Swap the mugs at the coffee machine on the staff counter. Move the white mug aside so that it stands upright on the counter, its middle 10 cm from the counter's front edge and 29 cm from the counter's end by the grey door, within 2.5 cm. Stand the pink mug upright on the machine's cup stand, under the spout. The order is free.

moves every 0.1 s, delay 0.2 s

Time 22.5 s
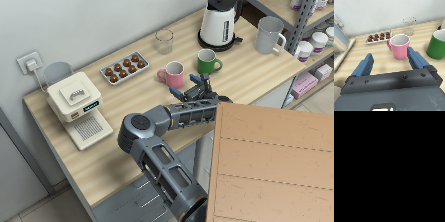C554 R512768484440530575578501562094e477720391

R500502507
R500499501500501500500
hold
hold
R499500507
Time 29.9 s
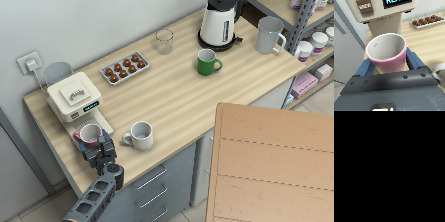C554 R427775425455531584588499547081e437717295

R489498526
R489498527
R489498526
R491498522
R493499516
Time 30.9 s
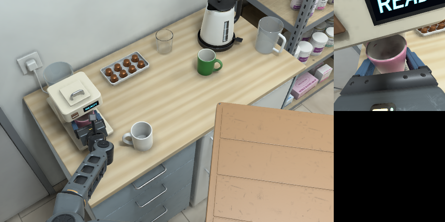C554 R417777447455531584588500547081e436720316

hold
hold
hold
hold
hold
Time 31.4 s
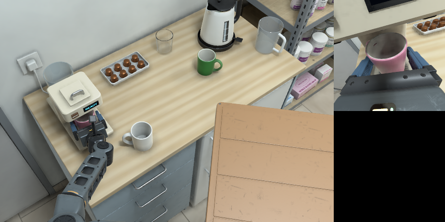C554 R417779447456531584588500547094e436722317

hold
R505498493
R508497486
R511496480
R514496476
R517494469e499493473
R520492464
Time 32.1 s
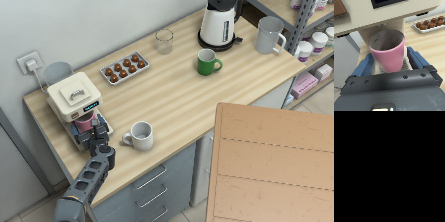C554 R420779442456531584588500547094e436721312

R520489465
R517489469
R513490478
R509492486
R505495494
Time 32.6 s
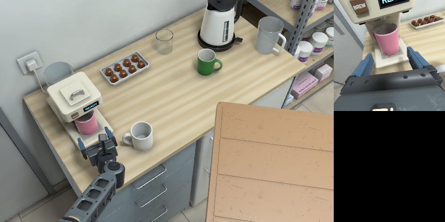C554 R429776426456531584588500547094e437717296

hold
hold
R501498500
hold
hold
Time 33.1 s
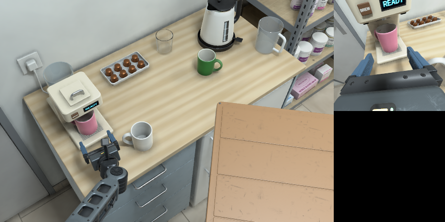C554 R431774421456531584588500547094e438716293

hold
hold
hold
hold
hold
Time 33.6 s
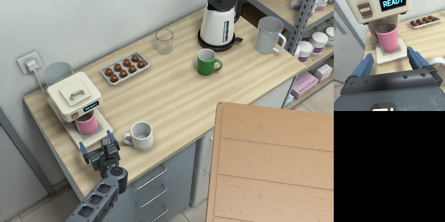C554 R431774420456531584588500547094e438715293

done
